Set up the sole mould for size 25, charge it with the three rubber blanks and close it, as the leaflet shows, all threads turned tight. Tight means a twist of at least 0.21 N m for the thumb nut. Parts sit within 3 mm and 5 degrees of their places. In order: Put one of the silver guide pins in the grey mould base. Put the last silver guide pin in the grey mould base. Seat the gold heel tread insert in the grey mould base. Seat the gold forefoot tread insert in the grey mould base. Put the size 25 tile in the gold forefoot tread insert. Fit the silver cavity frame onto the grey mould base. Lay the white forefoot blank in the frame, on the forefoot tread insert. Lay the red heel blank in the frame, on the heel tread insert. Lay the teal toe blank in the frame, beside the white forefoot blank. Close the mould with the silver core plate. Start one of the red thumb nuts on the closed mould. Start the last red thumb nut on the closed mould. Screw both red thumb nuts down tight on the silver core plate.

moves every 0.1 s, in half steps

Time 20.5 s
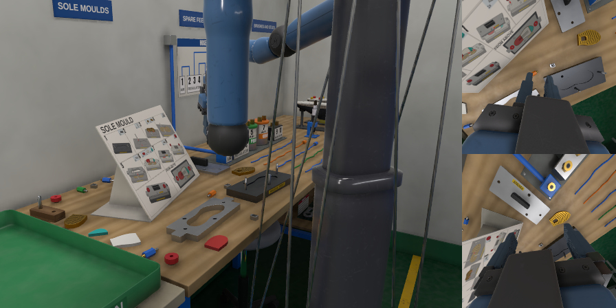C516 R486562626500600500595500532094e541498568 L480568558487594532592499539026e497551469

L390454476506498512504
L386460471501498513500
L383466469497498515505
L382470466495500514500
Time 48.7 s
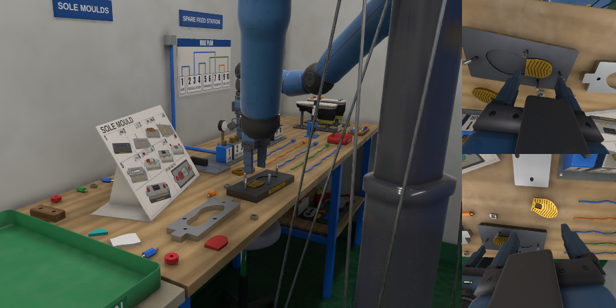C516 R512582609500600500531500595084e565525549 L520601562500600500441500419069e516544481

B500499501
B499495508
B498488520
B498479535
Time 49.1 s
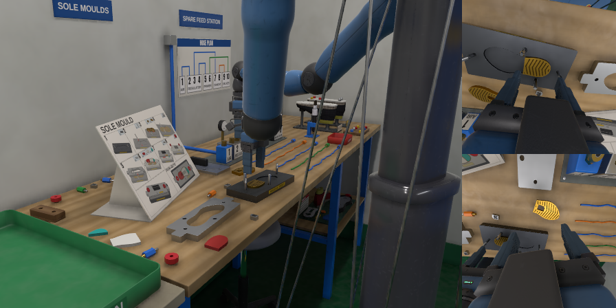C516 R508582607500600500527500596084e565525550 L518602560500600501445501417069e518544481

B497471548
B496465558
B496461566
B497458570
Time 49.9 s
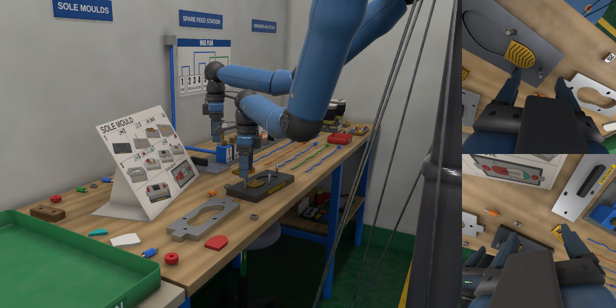C516 R485582591500600500488500599084e558525558 L511601551500600500480500402069e540544477

B497474544
B498482531
B499491516
hold
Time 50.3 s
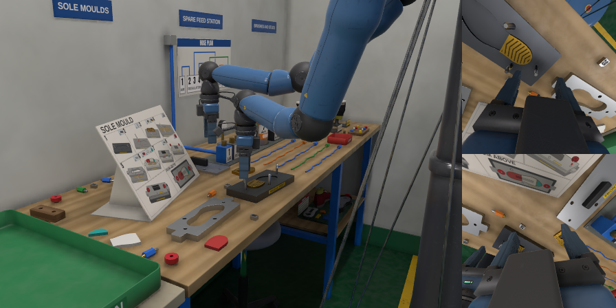C516 R481582586500600500480500598084e556525560 L510601549500600500488500401069e546544477

hold
hold
hold
hold
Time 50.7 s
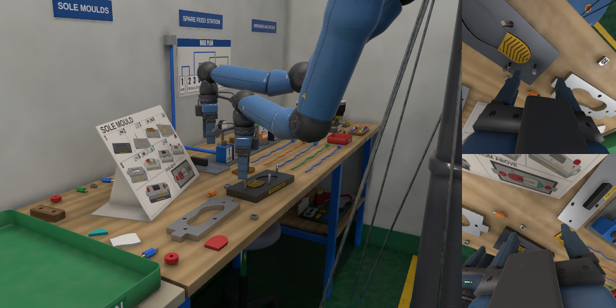C516 R480582586500600500480500598084e556525560 L510601548500600501488501401069e546544477

hold
R511506510500496500500
R522512519500490500500
R540524535500480500500
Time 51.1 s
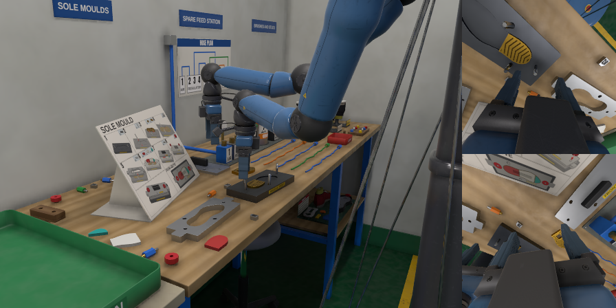C516 R484584589500600500475500597084e558526561 L510601549500600500488500401069e546544477

R557534551500472500500
R571542566500466500500
R581546571500460500500
R581548571500460500500
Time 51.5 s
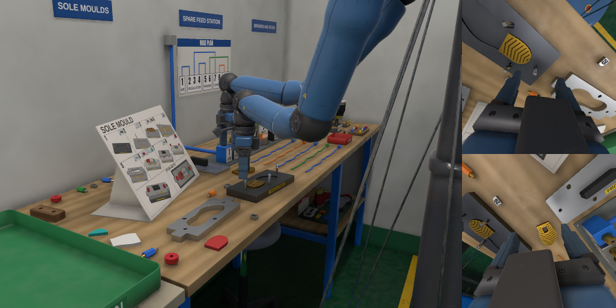C516 R500594604500600500449500586084e568533565 L510601549500600500488500401069e546544477

R576550569500462500500
R563554556500468500500
R548560541500476500500
R527558524502486499500
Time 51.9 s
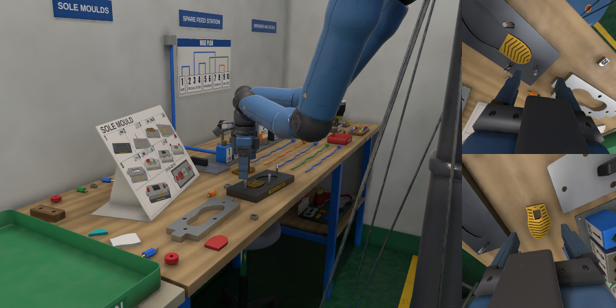C516 R512605614500600499433501574084e576536568 L510601549500600500488500401069e546544477

R511554511
R503540503
R502524499501500502500
R500510500
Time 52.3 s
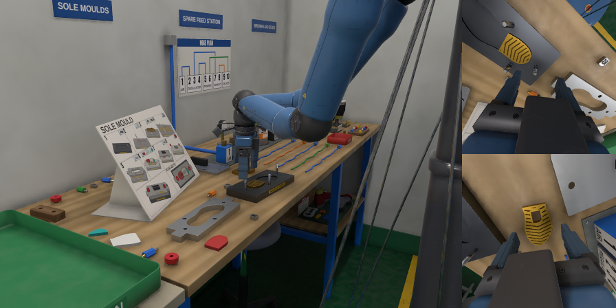C516 R513614616500600500431500572084e576536570 L510602549500600500488500401069e546544477

R500502500500500500500
hold
hold
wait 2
R499500498
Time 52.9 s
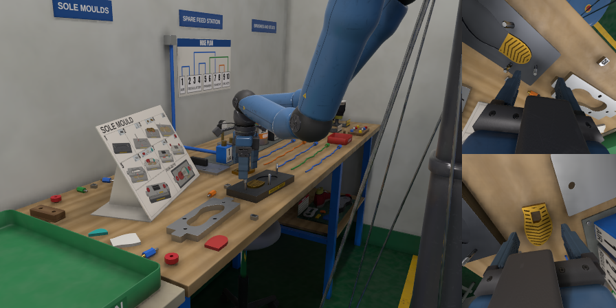C516 R513614616500600500431500572084e576536570 L510601549500600500488500401069e546544477

hold
R499498498
hold
hold
hold
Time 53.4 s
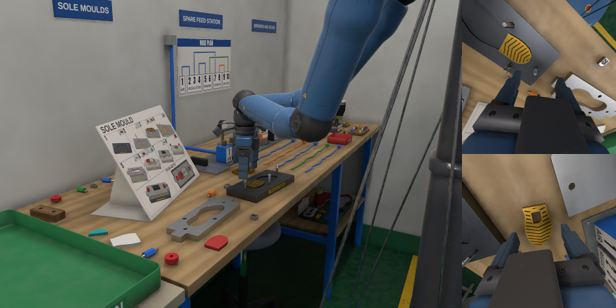C516 R513614616500600500431500572084e576536570 L510601549500600500488500401069e546544477

R499510498
R501520496
R501522498
R500520500
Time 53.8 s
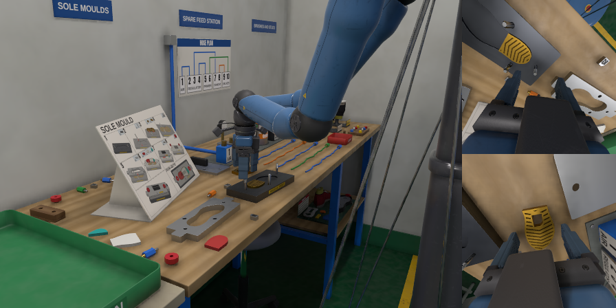C516 R513618615500600500431500572084e575535570 L510601549500600500488500401069e546544477

R500512500
hold
hold
R500498500500500500463
hold
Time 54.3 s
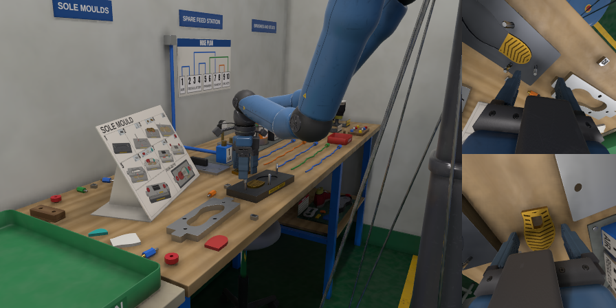C516 R513619615500600500431500572084e574534570 L510601549500600500488500401069e546544477

hold
hold
hold
hold
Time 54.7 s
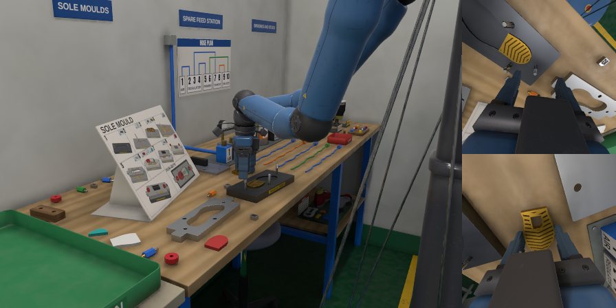C516 R513619615500600500431500572060e574534571 L510601549500600500488500401069e546544477

hold
hold
R499492498 L501500496500492500500
R499482498 L502500491500482500497
R500464500 L504498482500470500500
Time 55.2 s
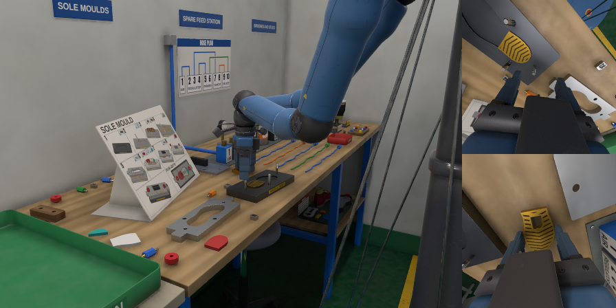C516 R513617615500600500431500572060e575535570 L510602548500600500498500400068e547545476

R503450497 L503498474500456500500
R507438488500498500500 L506498467500440500497
R512434474500496500500 L508500461500430500493
R521444455500494500500 L508500459500426500500
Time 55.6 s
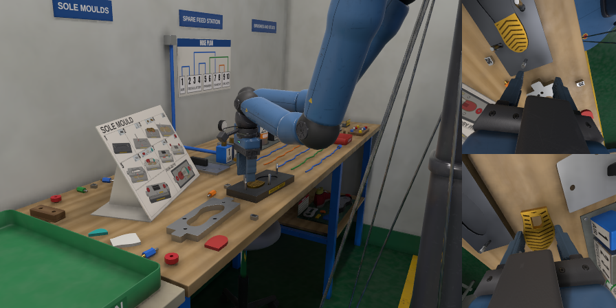C516 R514606612500600500430500571060e579539566 L511601541500600500537501407059e549547470

R530460436500492500500 L506500459500424500497
R542476416500488500500 L506500459500422500500
R548488402500486500500 L508500459500422500497
R549498404500488500500 L508498459500422500500
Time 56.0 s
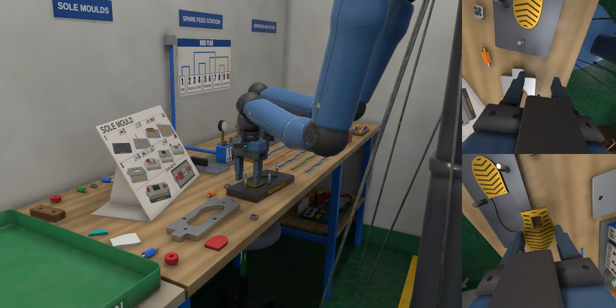C516 R524600592500600501423499564060e592546554 L513602531499600501587501450053e553549463

R543502414500490500500 L508498459500422500496
R534506433498490499500 L506500459500424500500
R523512453498492499500 L506500461498424499497
R511522472 L506500461499424498500
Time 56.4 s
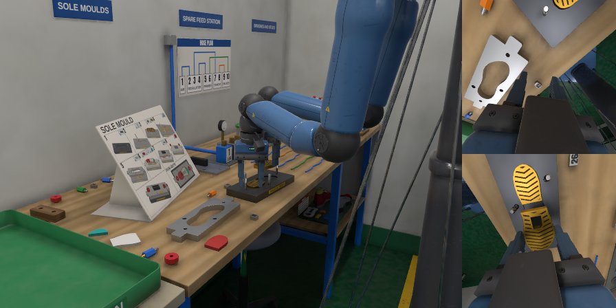C516 R531602579500600500420500559060e603550546 L514601522500600500600500507046e556550456

R505528488 L506500461500422500496
R501530498 L506500459500422500500
R500528500 L506500461500424500500
R500520500 L507506463500428500500
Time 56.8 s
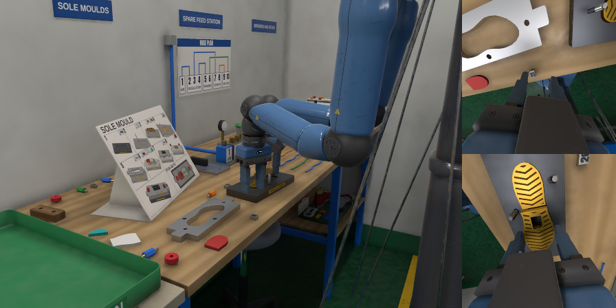C516 R531609578500600500420501559060e604550545 L515601515500600500583500555042e560551449

R502514499 L507512465500436500496
L505524472500448500500
L503534481500462500500
L503542489500478500500
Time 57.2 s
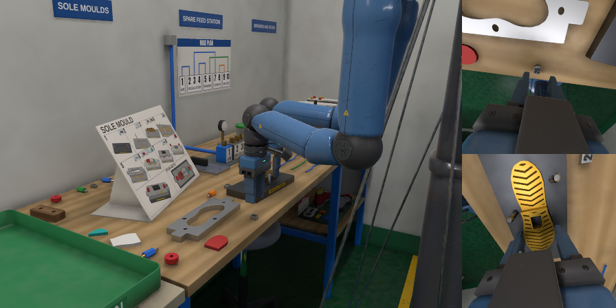C516 R532611578500600500420500559060e604550545 L516608508500600500553500585038e564551444

L501540496500490500500
L499532498
L500520500
L500508500
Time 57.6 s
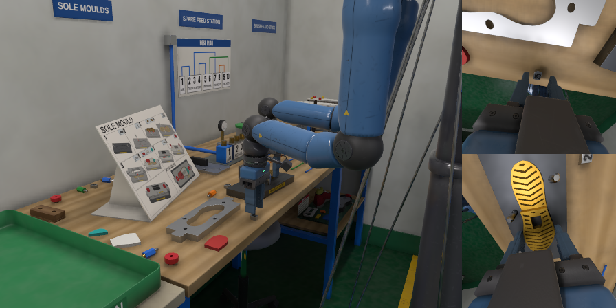C516 R531611578500600500420500559060e604550545 L516614508500600500551500586038e564551444

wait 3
L502500499
R500498500
R498502501502500501500
R499504502
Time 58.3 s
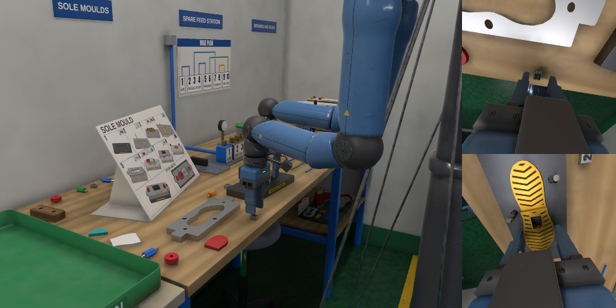C516 R531611578500600500420500559060e604550545 L516614508500600500551500586038e564551444

R502506499
R502506499
R500508500
R500508500
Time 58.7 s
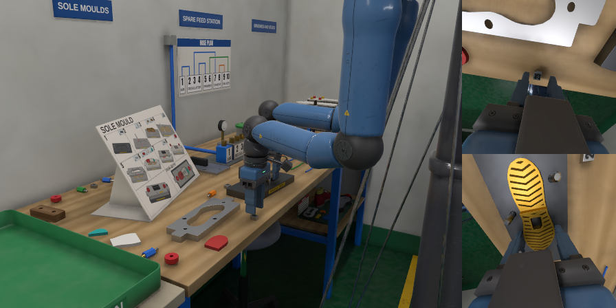C516 R531614579500600501420499559060e604550545 L516614508500600500551500586038e564551444

R500506500
R500504500
hold
hold
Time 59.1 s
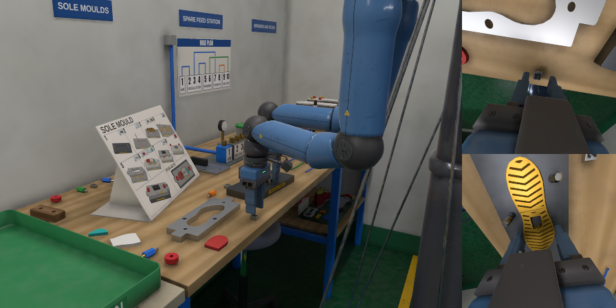C516 R531615579500600501420500559060e604550545 L516614508500600500551500586038e564551444

hold
L498510499
L498520499
L499522498
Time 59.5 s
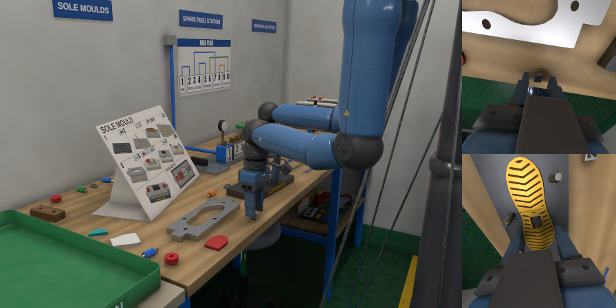C516 R531615579500600500420500559060e604550545 L516617508500600500551500586038e564551444

L499518498
L499510498
hold
hold
L501498502500500500468
